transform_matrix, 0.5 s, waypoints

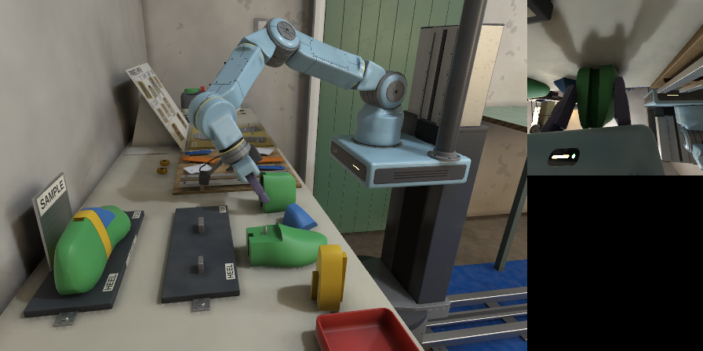R 515 346 854, -50 8 -86, 3 -99 -11, 55. Camera 622 1050 1162, -15 -92 -36, -99 16 1
matrix: 0.866 0.027 -0.499 0.515 0.078 -0.994 0.081 0.346 -0.494 -0.109 -0.863 0.854; gripper: 0.055

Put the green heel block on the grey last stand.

matrix: 0.863 -0.177 -0.472 0.524 -0.100 -0.978 0.184 0.368 -0.495 -0.112 -0.862 0.895; gripper: 0.045
